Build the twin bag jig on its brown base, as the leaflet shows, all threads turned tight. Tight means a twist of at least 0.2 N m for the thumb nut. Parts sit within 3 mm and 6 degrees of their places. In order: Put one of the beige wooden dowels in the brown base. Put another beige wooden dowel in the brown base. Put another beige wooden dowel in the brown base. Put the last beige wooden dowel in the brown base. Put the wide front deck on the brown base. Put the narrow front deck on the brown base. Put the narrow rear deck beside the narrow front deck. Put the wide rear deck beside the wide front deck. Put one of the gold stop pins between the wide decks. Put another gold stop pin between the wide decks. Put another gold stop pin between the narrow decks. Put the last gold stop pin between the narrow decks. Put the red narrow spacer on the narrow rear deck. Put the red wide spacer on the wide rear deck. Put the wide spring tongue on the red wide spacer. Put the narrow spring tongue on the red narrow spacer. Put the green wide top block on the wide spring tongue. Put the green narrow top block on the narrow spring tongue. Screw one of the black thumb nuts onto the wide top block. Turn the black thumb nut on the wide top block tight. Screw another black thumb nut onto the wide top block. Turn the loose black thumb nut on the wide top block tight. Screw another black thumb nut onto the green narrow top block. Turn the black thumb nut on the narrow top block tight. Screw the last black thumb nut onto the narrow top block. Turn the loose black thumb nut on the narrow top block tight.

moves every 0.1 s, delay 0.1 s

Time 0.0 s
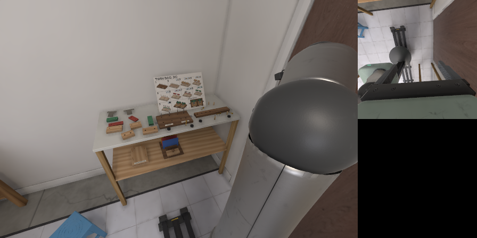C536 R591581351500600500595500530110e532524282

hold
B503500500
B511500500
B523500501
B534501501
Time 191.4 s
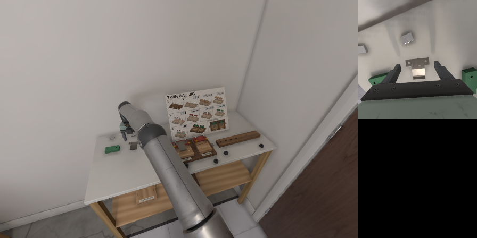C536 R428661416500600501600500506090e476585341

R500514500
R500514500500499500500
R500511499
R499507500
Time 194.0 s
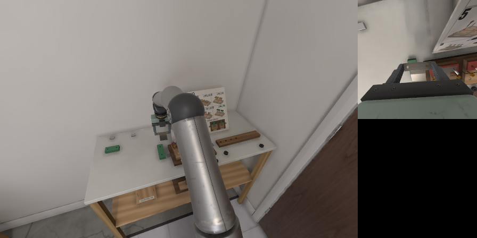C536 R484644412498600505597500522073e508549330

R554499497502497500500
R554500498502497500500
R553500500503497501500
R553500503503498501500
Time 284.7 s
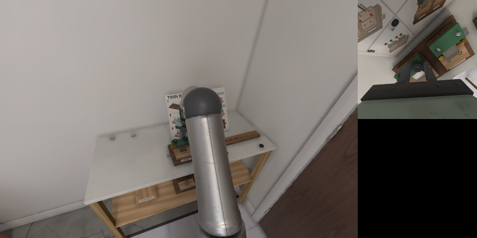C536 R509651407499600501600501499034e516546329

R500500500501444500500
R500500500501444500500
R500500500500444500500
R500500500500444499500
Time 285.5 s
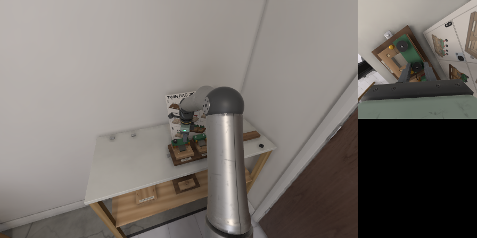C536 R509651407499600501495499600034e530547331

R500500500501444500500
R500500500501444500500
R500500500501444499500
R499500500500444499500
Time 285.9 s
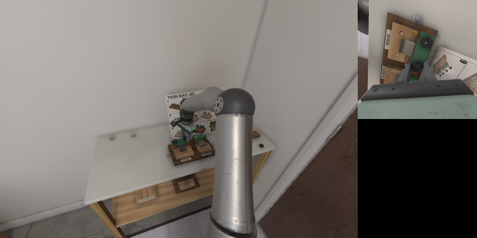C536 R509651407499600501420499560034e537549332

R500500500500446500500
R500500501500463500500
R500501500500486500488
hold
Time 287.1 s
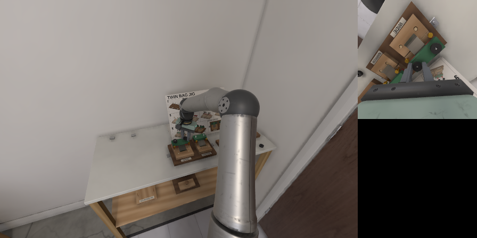C536 R509651407499600501420499560025e536549332

R499500500500556500500
R499500500500556501500
R499500500499556501500
R499500501499556500500
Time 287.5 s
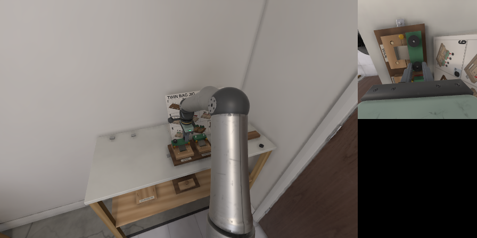C536 R509651407499600501506499600025e528547331

R499500501500556500500
R499500501500556501500
R499500501500556501500
R499500501500556500500
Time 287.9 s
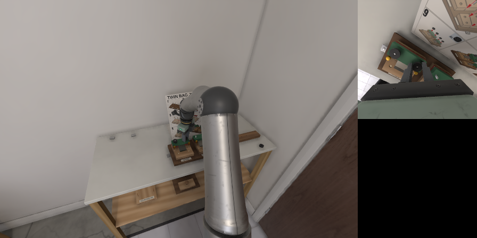C536 R509651407499600501573500568025e521546330

R499500501500556500500
R499500501500556501500
R500500501500556501500
R500500501499557501500
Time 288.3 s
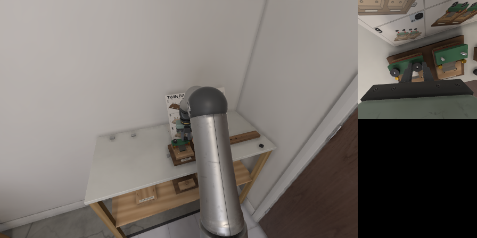C536 R509651407499600501597501478025e514546329

R500500501499557501500
R500500501500556500500
R500500501500556500500
R500500501500556500500
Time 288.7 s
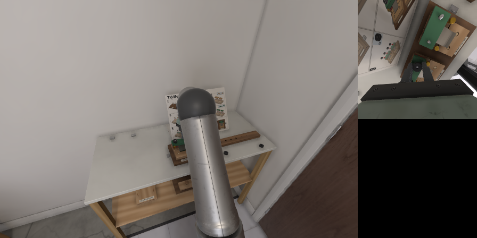C536 R509651407499600501554501416025e507547328

R500500501500556500500
R500500501499556500500
R500500501499556500500
R500500501500556500500
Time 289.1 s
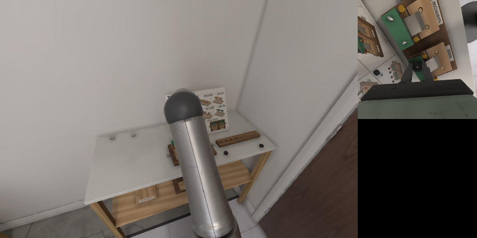C536 R509651407499600500461500408025e499550328

R500500501500556500500
R500500501500557500500
R500500500500555500500
R500500500500537500500
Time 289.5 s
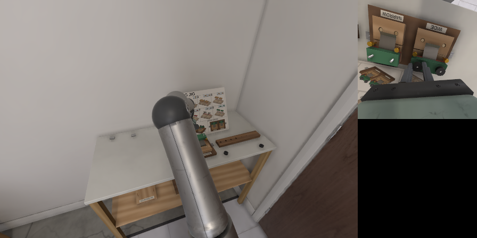C536 R509651407499600501408500461024e491553327

R500500500500514500500
hold
hold
R500500500500500500510
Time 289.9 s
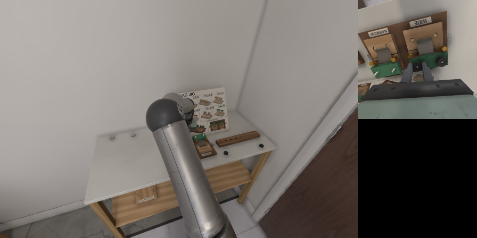C536 R509651407499600501402500482024e490553327

hold
hold
hold
R500500500500491500500
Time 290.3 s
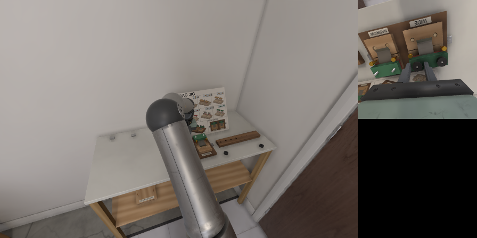C536 R509651407499600501402500480034e490553327

R500500500500469500500
R500500500500450500500
R501500500501444500500
R500500500501444500500
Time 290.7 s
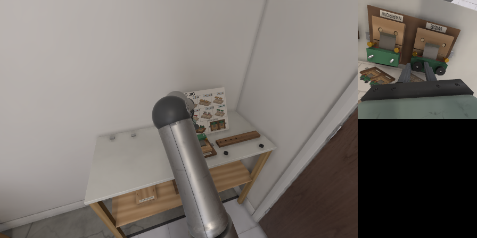C536 R509651407499600501441500419034e496551328

R500499500500444499500
R500500500500444499500
R500500500501444500500
R500500500500444500500
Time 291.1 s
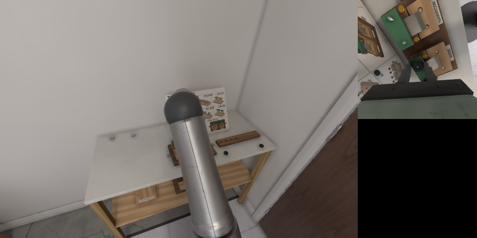C536 R509651407499600501524501403034e504548328

R500500500500444500500
R500500500500444500500
R501500500501444500500
R500500500501444500500
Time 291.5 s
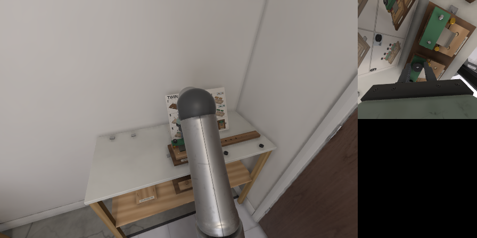C536 R509651407499600501590502456034e512547329

R500500499500444499500
R500500500500444499500
R500500500501443500500
R500500500501444500500
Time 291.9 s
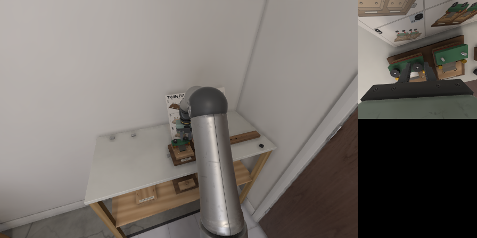C536 R509651407499600501595501531034e519546329

R500500500500444499500
R500500501500444499500
R500500500501444500500
R500500499501444500500
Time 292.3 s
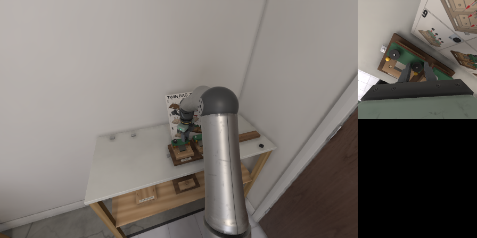C536 R509651407499600501527499596034e526547330

R500500500500444499500
R500500500500444499500
R500500500500444500500
R500500500500444500500
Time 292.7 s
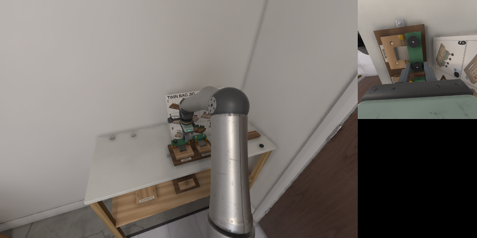C536 R509651407499600501454499589034e533548332

R500500500501444500500
R500500500501444500500
R500500500501444500500
R500500500500453500500
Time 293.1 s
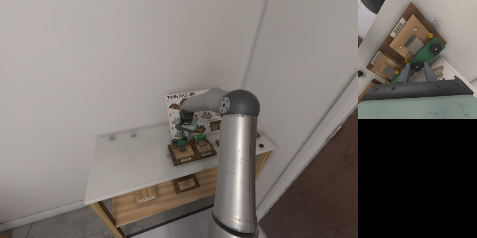C536 R509651407499600501402499522034e540550332

R500500500500475500500
R500501501500493500487
hold
R500500500
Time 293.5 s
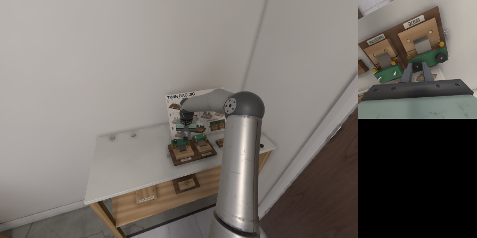C536 R509651407499600501400499499025e542551333

hold
R500500500500510500495
R500500500500532500500
R500500500500549500500
R499500500500555500500
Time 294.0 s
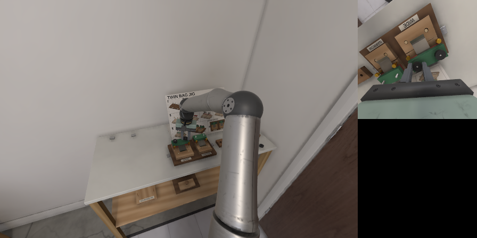C536 R509651408499600501409499541025e538550332

R499500500499556501500
R499500500499556501500
R499500500499556500500
R499500500500557500500
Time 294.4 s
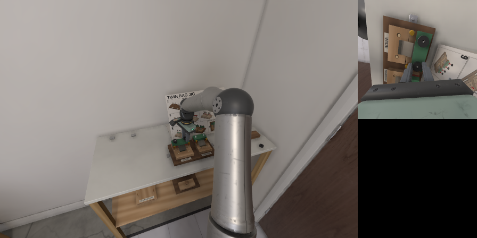C536 R509651407499600501463499593025e531548331

R499500500500557500500
R499500501499556501500
R499500501499556501500
R499500501500556500500
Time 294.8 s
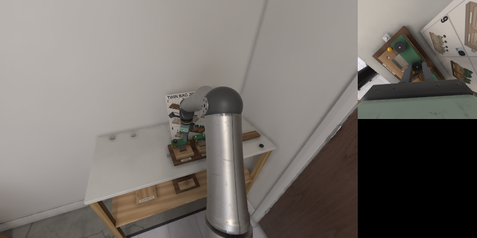C536 R509651407499600500557500582025e524547330

R499500501500556500500
R499500501500557501500
R499500502500556501500
R499500502500556500500
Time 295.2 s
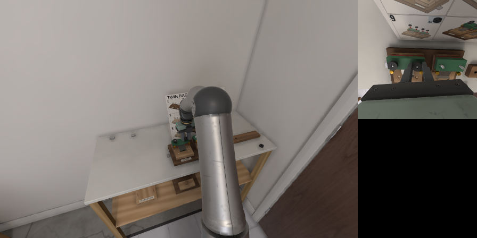C536 R509651407499600501600501510025e517546329

R500500502500556500500
R500500502500557501500
R500500502500557501500
R500500501500556500500
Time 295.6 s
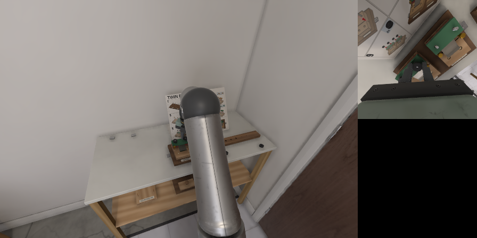C536 R509651407498600501571501430025e510547329

R500500501500556500500
R500500501500556500500
R500500501499556500500
R501500501499557500500
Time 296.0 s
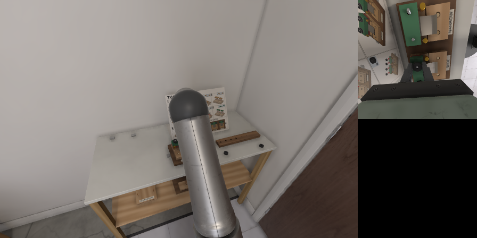C536 R509651407499600501492501400025e502549328

R501500501500556500500
R500500501500556500500
R500500500500557500500
R500500500500556500500
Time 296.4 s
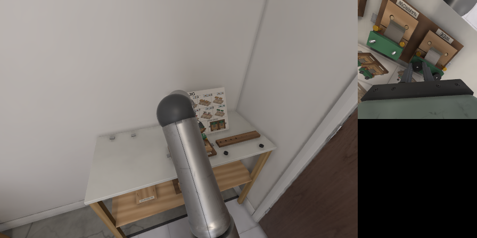C536 R509651407499600501425500434025e494552328

R500500500500547500500
R500500500500525500500
hold
hold
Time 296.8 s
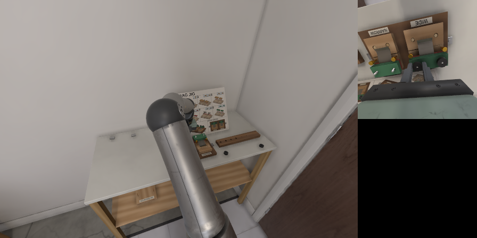C536 R509651407499600501402500482025e490553327

R500500500500500500510
R500500500500500500509
hold
hold
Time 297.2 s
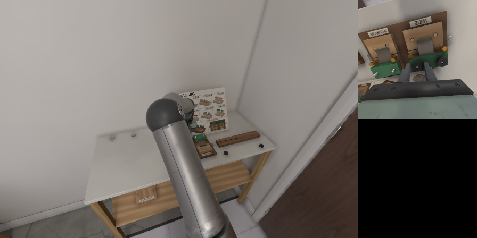C536 R509651407499600501402500482034e490553327

R500500500500498500500
R500500500500481500500
R500500500500459500500
R500500500500448500500
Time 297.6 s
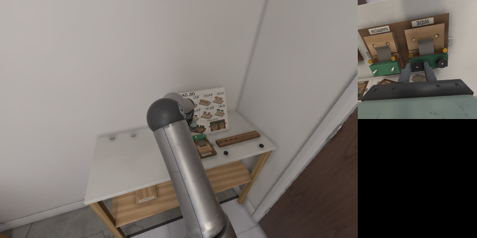C536 R509651407499600501412500453034e493552328

R500500500500445499500
R500500500501445500500
R500500500501445500500
R501500500500445499500
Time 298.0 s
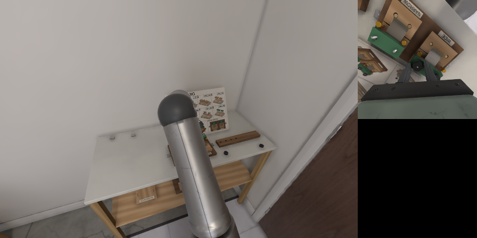C536 R509651407499600501478501403034e501549328

R500500500500445499500
R500500500500446500500
R500500500500446500500
R500500500500445500500
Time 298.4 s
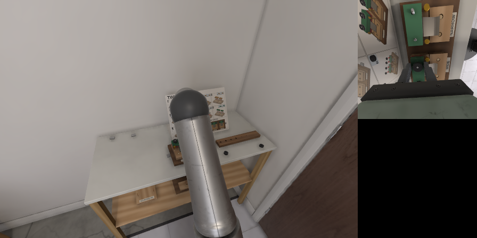C536 R509651407499600501558501419034e508547329

R500500500500445500500
R500500500501446500500
R500500500501445500500
R500500500500445500500
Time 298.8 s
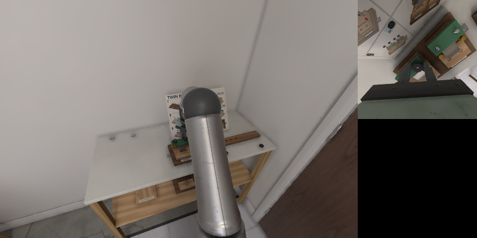C536 R509651407499600501600501491034e516547329

R500500500500446499500
R500500500501446499500
R500500500501445500500
R500500500500445500500
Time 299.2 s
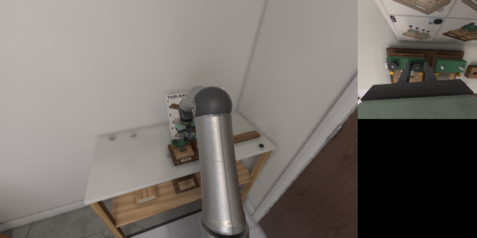C536 R509651407499600501580500560034e522547330

R500500500500446499500
R500500500501446500500
R500500499501445500500
R500500500500445499500
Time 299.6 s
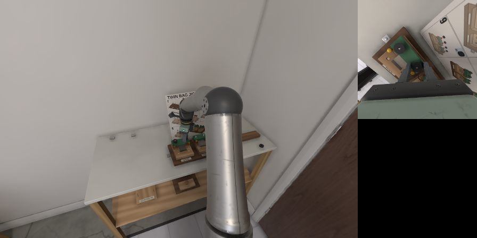C536 R509651407499600501496499600034e529547331

R500500500500446499500
R500501500501446500500
R500500500501445500500
R500500500500445500500
